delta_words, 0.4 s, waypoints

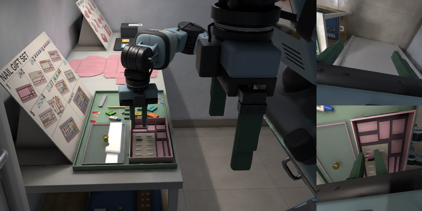R -53 480 803, 0 100 0, 99 0 16, 22. L 91 203 326, 0 100 0, 5 0 -100, 110. Base. Camera 536, 1 46 89, 100 -2 0

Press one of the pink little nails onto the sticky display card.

R right 2 down 25 near 6 cw 6 close 3 L right 0 B500500500
